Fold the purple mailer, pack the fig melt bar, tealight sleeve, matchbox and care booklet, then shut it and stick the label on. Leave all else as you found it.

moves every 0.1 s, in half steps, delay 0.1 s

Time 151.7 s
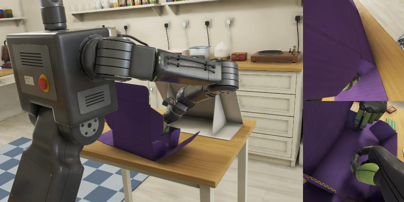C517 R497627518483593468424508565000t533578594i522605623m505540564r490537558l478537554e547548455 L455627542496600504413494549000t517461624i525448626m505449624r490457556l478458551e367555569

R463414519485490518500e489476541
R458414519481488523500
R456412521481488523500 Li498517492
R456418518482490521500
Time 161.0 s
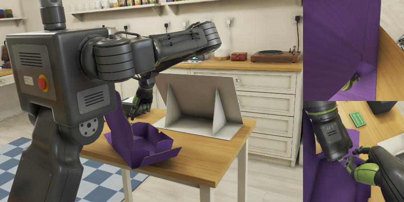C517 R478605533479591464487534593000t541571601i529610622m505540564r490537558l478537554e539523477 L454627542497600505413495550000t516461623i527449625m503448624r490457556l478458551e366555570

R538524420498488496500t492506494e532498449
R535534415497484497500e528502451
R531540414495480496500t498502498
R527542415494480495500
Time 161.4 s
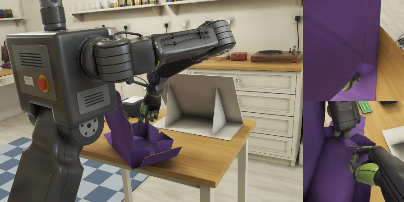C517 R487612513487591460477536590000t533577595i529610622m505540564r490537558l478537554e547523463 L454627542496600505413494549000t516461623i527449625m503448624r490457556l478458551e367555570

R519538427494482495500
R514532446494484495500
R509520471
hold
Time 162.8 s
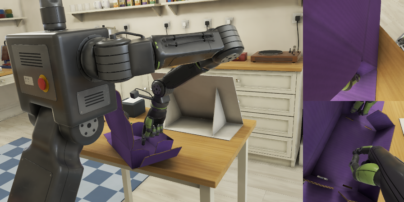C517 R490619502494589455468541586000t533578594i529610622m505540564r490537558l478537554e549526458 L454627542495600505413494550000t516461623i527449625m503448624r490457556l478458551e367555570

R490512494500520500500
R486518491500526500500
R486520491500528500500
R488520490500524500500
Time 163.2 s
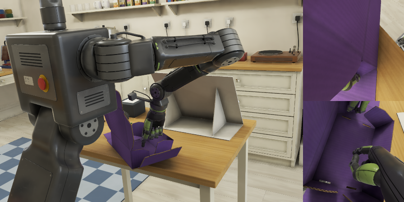C517 R488622501489589456479541589000t533578594i529610622m505540564r490537558l478537554e550529457 L454627542495600505413494550000t516461623i527449625m503448624r490457556l478458551e367555570

R491520492500516500500e500522497 Li493513494m502512493
R495522496500508500500e497516503
R500524497e496516505
R501518496i500500499
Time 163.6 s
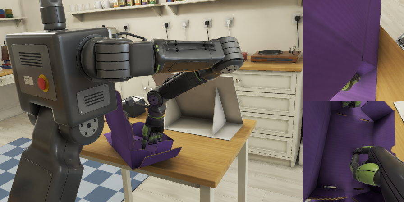C517 R486626500483590459491540591000t533578594i529608623m505540564r490537558l478537554e550535456 L454627542495600505413494549000t517460623i526449626m508448624r490457556l478458551e367555570

Ri500502499
Ri499503499
Ri499504498
R500514494i499505498 Li495513494m496513492
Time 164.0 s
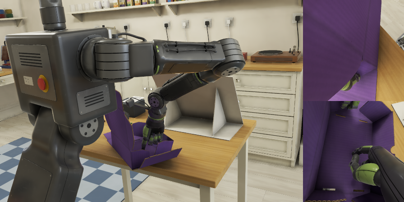C517 R486627501482591462491537592000t533578594i529607623m505540564r490537558l478537554e550535455 L454627542495600505413494549000t517460623i526449626m509448624r490457556l478458551e367555570

R506512505491496498500
R513512516493494496500i499506498
R518512523493492496500i498508497
R519512527493492496500i498512497 Li495512495m496514492
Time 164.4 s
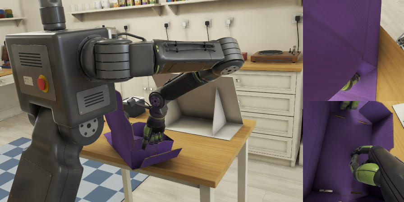C517 R487627503483590461488538592000t533578594i531601623m505540564r490537558l478537554e550535457 L454627542496600505413494549000t517460623i526449626m509448624r490457556l478458551e367555570

R520510530494494495500i498514496
R520510530495494496500i497516496
R518510531495494496500i496515495
R518510531495494496500
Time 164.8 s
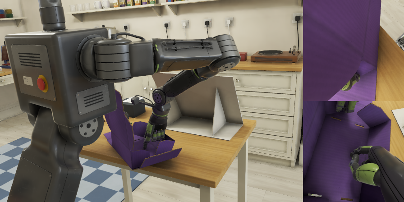C517 R490627509486590459482538591000t533578594i532602624m505540564r490537558l478537554e548533461 L454627542495600505413494549000t516460623i526448626m506447624r490457556l478458551e367555570

R515512531494494495500i495515494e484498531
R515510528494496495500i494516494e484496531
R511510517495498496500i493517494l500500501 Lt504473487i495511495m499513492
R508512506i492515494
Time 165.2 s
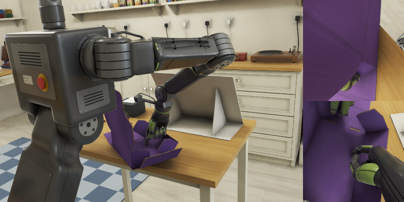C517 R492627515488590459478538590000t533578594i532605622m505540564r490537558l478537554e546532465 L454627542496600505413494550000t516460623i526449626m506447624r490457556l478458551e367554570

Ri492516494 Lt505473487m500512493
Ri491515494 Lm503509496
R506508500i492514494l500501500
R497494495i492514493 Li496512495m502511494
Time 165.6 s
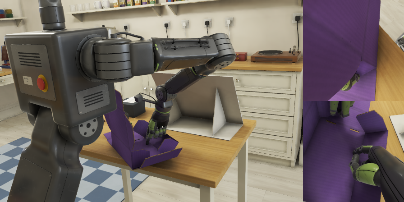C517 R492627515488590459477537590000t533578594i528612621m505540564r490537558l478537555e546532465 L454627542495600505413494550000t515460623i525448626m504447625r490457556l478458551e367555570

R486474488i494510495 Lt504474487m500514492
R480456483496498499500i501497501
R485448480503496503500i505491505l500499500
R506450474511492509500i506490505 Lm501511494
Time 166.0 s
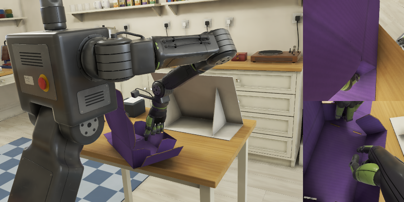C517 R490621513489590457477539589000t533578594i523620617m505540564r490537558l478538555e546529465 L454627542495600504413494550000t516460623i525448626m503447624r490457556l478458551e367555570

R530456470516486516500i505492503
R543462468519482518500e531486411
R545464468520482520500i501497501
R545464468520482520500
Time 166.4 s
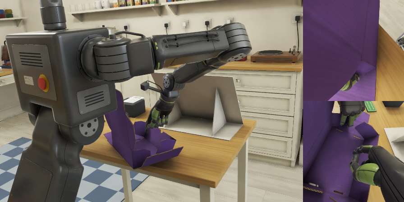C517 R496612507483593467464525590000t533578594i529610621m505540564r490537558l478537555e552524450 L454627542495600505413494550000t515459623i525448626m503447624r490457556l478458551e367555570

R546462470520482520500
R546464470520482520500
R546466470520482520500
R540468474518484515500
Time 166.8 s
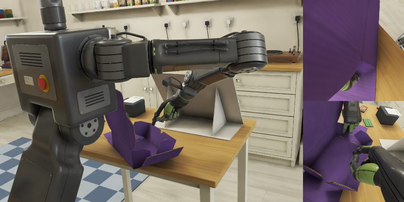C517 R506604501472593479451505587000t533578594i529610621m505540564r490537558l478537555e555528428 L454627542495600505413494550000t515459623i525448626m503447624r490457556l478458551e367555570

R531474479515486513500
R516486487
R504494495
R500498500500500500500
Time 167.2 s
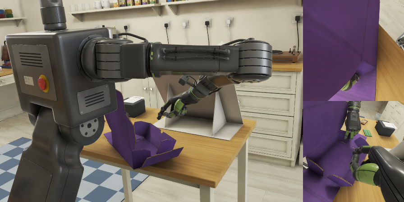C517 R511600498466593485444493583000t533578594i529610621m505540564r490537558l478537555e554532417 L454627542495600505413494550000t515459623i525448626m503447624r490457556l478458551e367555570

hold
R498500499
Lt504475488i497511495
hold
R498500499
R497500497 Li496510496m502511495
hold
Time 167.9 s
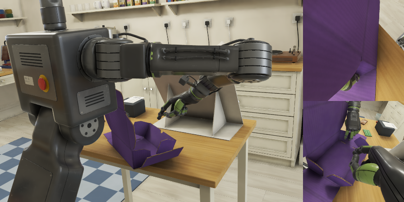C517 R511600498466593485444493583000t533578594i529610621m505540564r490537558l478537555e554532417 L454627542495600505413494550000t515459623i526448626m503447624r490457556l478458551e367555570

hold
Lm501513493
hold
Rt500499502 Li496511495m499515491
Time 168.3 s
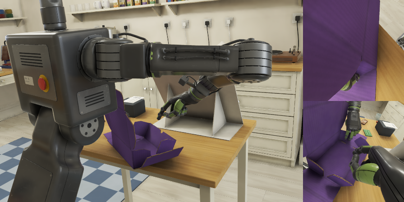C517 R511600497466593485444493583000t533578594i529610621m505540564r490537558l478537555e554532417 L455627542495600505413494549000t515459623i525447626m506446625r490457556l478458551e367555570

Rt499485515i498499501m500498512r500500501 Lm497517489
Rt494456530i497498502m500510540r500501503l500501501
Rt489429528i496496503m500541557l501500501 Li497512495m498515491
Rt486429513i497497502m501564545r500502505l501501504 Lm500513493
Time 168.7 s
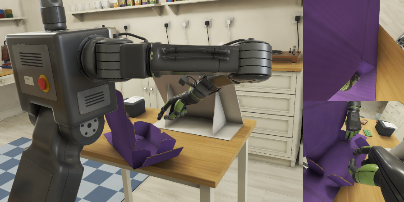C517 R511600497466593485444493583000t532562611i527609622m505538581r490538559l478537555e554532417 L454627542495600505413494549000t515459623i524448625m505447624r490457556l478458551e367555570

Rt487452499m501555519r500501504
Rt492476496m501530502 Lm498515491
Li497511496m496517490
Rr500501501l500501501
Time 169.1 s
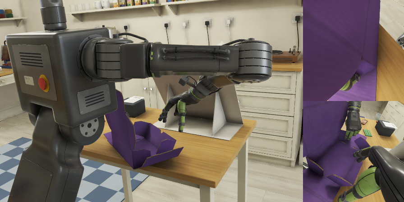C517 R511600498466593485444493583096t516491624i524606624m506603626r490539564l479538559e554532417 L455627542495600505413494549000t516459623i525448626m508447624r490457556l478458551e367555570

Rm500501500r500501501 Lm499514492
Rr500501501 Li496510496m500513493
Lm499514492
Lm496517490
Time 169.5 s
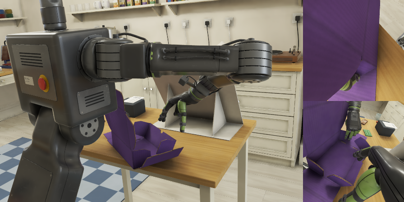C517 R511600498466593485444493583096t515488623i524606624m506606626r490540565l478539560e554532417 L455627542495600505413494549000t516460623i525448626m508447624r490457556l478458551e367555570

Li497511495m498516491
Li497512495m500513493
hold
Lt504475488i496510496
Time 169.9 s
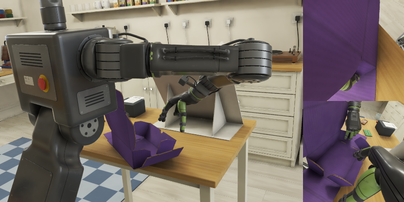C517 R511600497466593485444493583096t515488623i524606624m506606626r490540566l478539560e554532417 L454627542495600505413494549000t515460623i525448626m505447624r490457556l478458551e367555570

Lm497516490
hold
hold
Lt504475488i497512495m498515491
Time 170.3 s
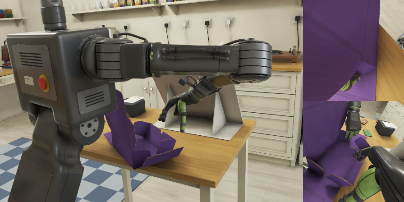C517 R511600498466593485444493583096t515488623i524606624m506606626r490540566l478539560e554532417 L454627542495600505413494549000t516460623i524448626m507447624r490457556l478458551e367555570

hold
Rt500502501i499497501m500498500
R497502500 Li496510496
R496504499t500504502i500496501m500496500
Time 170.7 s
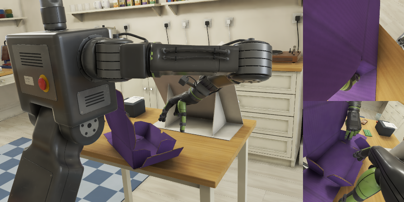C517 R511600498466593485444493583096t515489623i524605625m506605625r490540566l478539560e554532417 L455627542495600505413494549000t516460623i526448626m507447624r490457556l478458551e367555570

R494504498t500506502i500498501m500499500
R495502496t500512502i500496501m500497500r500500499l501500499
R495504496t500504501i500498501m500498500r500500501l501500500 Li497511495
R496504499t500513502i500492501m500492500r500500498l500500498
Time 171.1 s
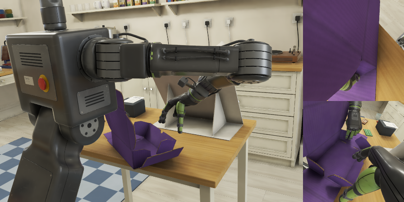C517 R510601497466593485444493583089t515497625i524600626m506602625r490540565l479539559e554533417 L454627542495600505413494549000t516460623i525448626m507447624r490457556l478458551e367555570

R494504498t500498499i500497499m500496500r500500501l500500501
R494504498i500499499m500495500l500500501
R495504496t500494498i500499499m500496500l500500501
R497502497t500503499i500496500m500495500
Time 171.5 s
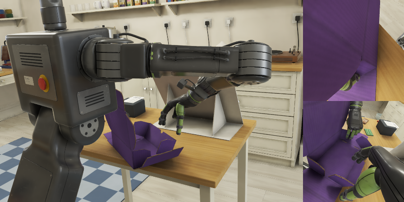C517 R509603497466593484444493583083t515498625i524596626m506596625r490540566l479539560e554533417 L455627542495600505413494549000t516460623i525448626m507447624r490457556l478458551e367555570

R496502499t500503500m500496500
R496504499500502500500t500503500i500496500m500495500
R494504498t500502500i500496500
R495504496t500508500i500496500m500495500
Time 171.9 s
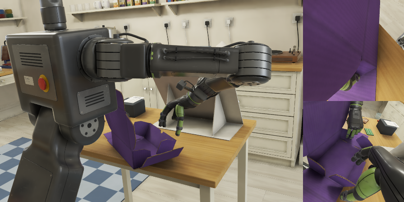C517 R509604497465593485445493583073t515501625i523590626m506589625r490540566l479539560e554534417 L455627542495600505413494549000t516460623i525448626m507447624r490457556l478458551e367555570

R497504497t500502500i500496500e500498506 Lt505475488i496510496
R496504499t500507500i500496500m500495500e502492504
R496502499t500502500i500496500e500500503
R494502498t500507500i500496500m500495500e500502500
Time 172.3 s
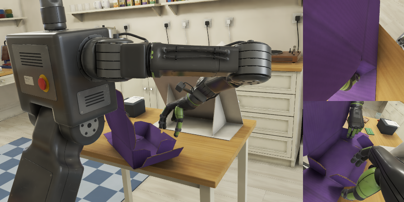C517 R508605497465593485445493583063t515507625i523586626m506584625r490540566l479539560e554533417 L454627542495600505413494549000t516460623i525447626m507447624r490457556l478458551e367555570

R495504496t500502500i500496500 Li497512495
R497504497t500507500i500496500m500495500
R497504497t500502500i500495500 Li496511495
R494504498t500507500i500495500m500495500 Li496509496
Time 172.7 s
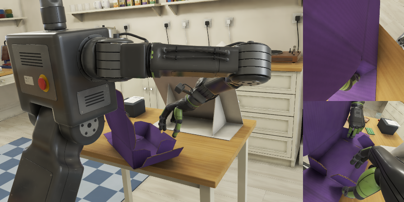C517 R507606496465593485445493583052t515513625i523581626m506579626r490540566l479539560e554534418 L455627542495600505413494549000t516460623i526448626m507447624r490457556l478458551e367555570

R494504498t500503500i500495500
R494504498500502500500t500503499i500495500m500495500 Li497511496
R496504499t500505499i500495500
R497504497i500494500m500495500
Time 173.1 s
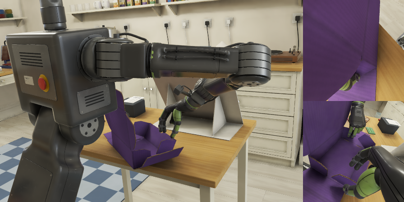C517 R506607496465593485446493584042t515517625i523574626m506574626r490540566l479539560e554534418 L454627542495600505413494549000t516460623i526448626m507447624r490457556l478458551e367555570

R497504497t500504500 Li496509496
R495502496t500504500
Ri500497499m500498499
R498500499t500510498i500495499m500494498r500500497l500500497
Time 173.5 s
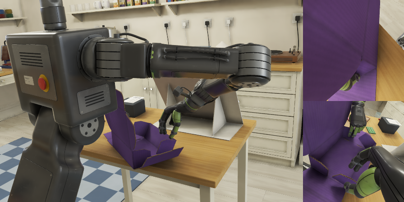C517 R506608496465593485446493584032t515523624i523569626m506570625r490540566l479539560e554535418 L455627542495600505413494549000t516460623i525448626m507447624r490457556l478458551e367555570

Rt500501500i500501500m501500500r499500500l501500500 Lt505475488i496511496
Rr500500501
Rm500503501l500500501
Ri500501500
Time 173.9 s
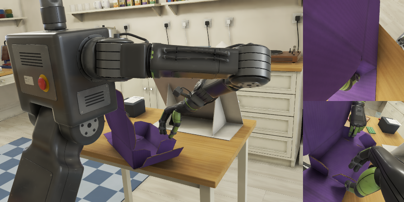C517 R506608496465593485446493584029t515525624i523569625m507569625r490540566l479539560e554535418 L454627542495600505413494549000t516460623i524448626m507447624r490457556l478458551e367555570

hold
R498496499
hold
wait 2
R493518496500498500500t500503500i500499500m500499500r500500499
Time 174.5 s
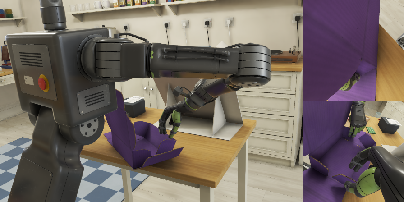C517 R506608496465593485446493584030t515524624i523569625m506569625r490540566l478539559e554535418 L454627542495600505413494549000t516460623i524448626m507447624r490457556l478458551e367555570

R484538494t500507499i500497500m500497499r500500498l501500499
R481548492500498500500t500502500i500499500m500499500r500500499l501500500
R484544491t500498500r500500501
R487528494l500500501
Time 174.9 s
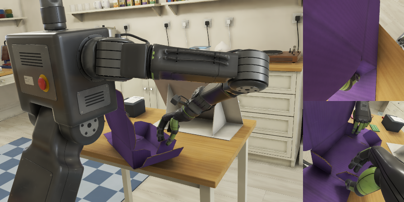C517 R503616494465592484444493583024t515528624i523568625m506567625r490540565l479539559e554538419 L454627542495600505413494549000t516460623i524448626m507447624r490457556l478458551e367555570

hold
hold
Rt500504500i500496500m500495500
hold
Rt500504500i500496500m500495500
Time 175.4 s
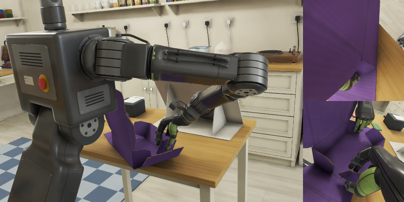C517 R502619494465592484444493583026t515526624i523567625m506567625r490540566l479539560e554540420 L454627542495600505413494549000t516460623i524448626m507447624r490457556l478458551e367555570

Rt500503500i500495500m500495500
Rt500503500m500495500
Rt500503500i500495500m500495500
Rt500503500i500495500m500495500
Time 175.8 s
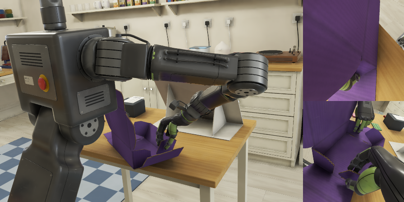C517 R502619494465592484444493583015t515531624i523561625m506560625r490540566l479539560e554540420 L454627542495600505413494549000t516460623i524448626m507447624r490457556l478458551e367555570

Rt500503500i500495500m500495500
Rt500504500i500495500m500495500
Rt500498500i500495500m500495500
Rt500499500i500496500m500499500
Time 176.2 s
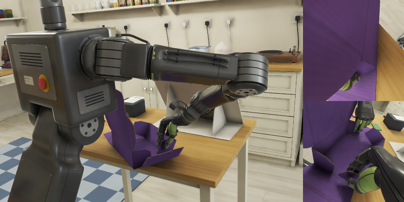C517 R502619494465592484444493583005t516535624i524555626m506554625r490540566l479539560e554540420 L454627542495600505413494549000t516460623i524448626m507447624r490457556l478458551e367555570

Rt500509498i499496499m500496498r500500499l500500499
Rt502522493i498492496m499491495r500500497l500500497
Rt503530487i497488493m499486492
Ri497487493m499485491r500500497l501500497
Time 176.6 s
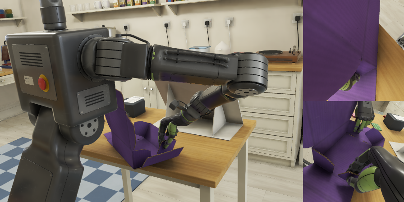C517 R502619494465592484444493583000t515538624i523551625m506552625r490540565l479539559e554540420 L454627542495600505413494550000t516460623i524448626m507447624r490457556l478458551e367555570

Rm499484491r500500497l501501498
Rl501501498
Rm499485491r500500497l500500498
hold
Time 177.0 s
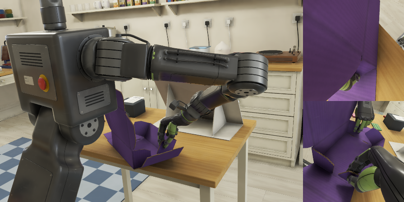C517 R502619494465593485444493583000t516539623i524551624m507551625r491540561l479540555e554540420 L454627542495600505413494550000t516460623i524448626m507447624r490457556l478458551e367555570

Ri496487494r500500497l500500498
hold
R498498499501500498500
R497500500504502493500r499501498l500501499 L497502497t505475489i497512495m498515492
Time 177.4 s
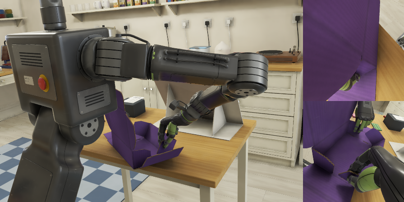C517 R502619494465593485444493583000t515539623i521551624m506551625r491540558l479540553e554540420 L454627542495600505413494549000t516460623i524448626m507447624r490457556l478458551e367555570

R495504503509502486500e505480507 L497498497
R494506508513500482500
R494508510512500479500r500502499l500501499 Lt505475488i496510495m499513492
R497508516514496480500
